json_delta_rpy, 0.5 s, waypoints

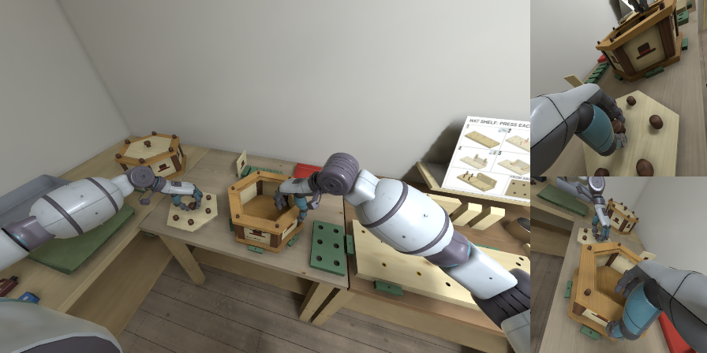R 548 10 169, -2 -3 -100, 56 83 -4, 64, tips 21 16 153, 34 100 154, 9 100 155. L 586 462 33, 3 -4 -100, -65 75 -5, 20, tips 22 -38 152, 34 -79 154, 9 -79 154. Base. Head 12 41. Camera 143 19 682, 73 15 -66, 21 -98 0

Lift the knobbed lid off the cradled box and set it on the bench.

{"right": {"position": {"x": -0.6, "y": -1.5, "z": -23.9}, "rotation": {"roll": 0.3, "pitch": -0.4, "yaw": 0.0}, "thumb": {"thumb_x": 0.1, "thumb_y": -0.4, "thumb_z": 0.0}, "index": {"index_x": -0.1, "index_y": -0.1, "index_z": 0.0}, "middle": {"middle_x": -0.1, "middle_y": 0.9, "middle_z": -0.5}}, "left": {"position": {"x": -1.2, "y": -0.8, "z": 29.5}, "rotation": {"roll": -0.1, "pitch": -0.2, "yaw": 0.0}, "grip": 0.49, "thumb": {"thumb_x": -0.2, "thumb_y": 21.1, "thumb_z": 1.2}, "index": {"index_x": -0.5, "index_y": -18.5, "index_z": -0.1}, "middle": {"middle_x": 0.0, "middle_y": -18.5, "middle_z": -0.1}}, "base": {"forward": -0.1, "left": -0.2, "turn_left": 0.0}}
